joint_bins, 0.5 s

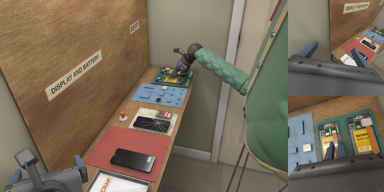R joints -9 19 37 97 44 -70 141, 568 -707 25, 61 6 -79, 9 -100 0, 12. L joints -17 9 13 140 56 -68 136, 534 234 283, 71 -59 -38, -67 -73 -13, 110. Torso joints 930. Base. Camera 192 428 665, 38 -75 -55, -91 -42 -6

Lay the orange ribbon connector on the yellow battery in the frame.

128 128 128 128 128 128 128 63 128 128 128 128 128 128 128 255 128 128 128 128
